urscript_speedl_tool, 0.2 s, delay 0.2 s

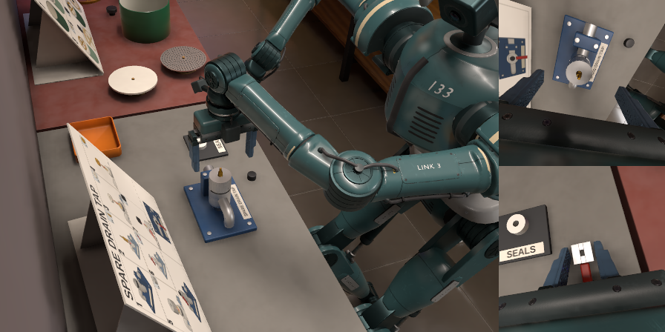R -38 918 1173, -60 76 -23, -35 0 94, 37. L -9 777 850, 1 100 0, 91 -1 42, 110. Base. Camera 1715, 4 68 73, 100 -6 0

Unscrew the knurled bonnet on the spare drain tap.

speedl(in_tool([0.013, 0.000, -0.017, 0.00, 0.00, 0.00]), a=5) # right
rq_move(153) # right
speedl(in_tool([0.000, 0.000, 0.005, 0.00, 0.00, 0.04]), a=5) # left
rq_move(26) # left
set_base([0.000, 0.000, 0.00])
